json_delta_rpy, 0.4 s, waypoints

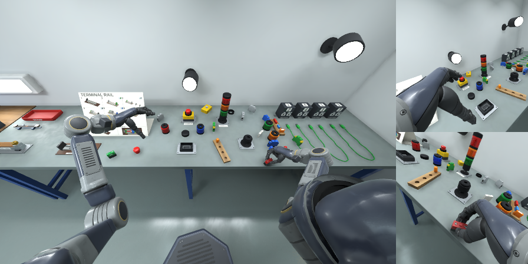R 399 -527 841, 5 32 -95, 100 7 7, 11, tips 14 32 124, 24 57 126, 6 60 125, -10 40 62, -21 39 56. L 588 93 1101, 3 -61 -79, -81 45 -37, 96, tips 15 12 123, 21 -106 124, 4 -106 125, -13 -107 122, -28 -104 102. Base. Camera 111 -21 1518, 66 -17 -73, -25 -97 0

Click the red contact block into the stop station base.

{"right": {"position": {"x": 0.0, "y": -0.7, "z": 16.8}, "grip": 0.00, "thumb": {"thumb_x": 1.7, "thumb_y": 15.0, "thumb_z": -4.5}, "index": {"index_x": -2.0, "index_y": -10.0, "index_z": -3.0}, "middle": {"middle_x": -0.4, "middle_y": -6.2, "middle_z": -2.6}, "ring": {"ring_x": 0.1, "ring_y": 1.0, "ring_z": -4.0}, "little": {"little_x": 0.3, "little_y": 0.6, "little_z": -3.2}}, "left": {"position": {"x": 0.2, "y": 0.0, "z": -0.1}, "rotation": {"roll": -0.1, "pitch": 0.0, "yaw": 0.0}}}
